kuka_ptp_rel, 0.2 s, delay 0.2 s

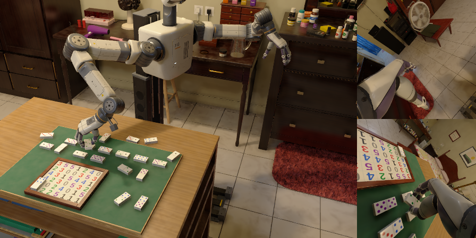R joints 53 120 -85 114 62 -91 121, 125 -675 898, -25 1 -97, -52 -85 12, 24, tips 15 24 124, 24 64 125, 6 63 126, -10 43 56, -22 41 51. L joints 84 46 -53 107 63 -100 49, 569 214 1110, 0 0 -100, -100 0 0, 96, tips 15 12 123, 21 -106 124, 4 -106 125, -13 -107 122, -28 -104 102. Torso joints 650. Base. Camera 1151 -1399 1814, -50 67 -55, 80 60 2

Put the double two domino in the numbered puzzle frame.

R: PTP_REL {A1 -0.54, A2 -1.46, A3 -1.40, A4 -8.96, A5 -3.52, A6 13.09, A7 -11.15}
R: GRIP(9.9)
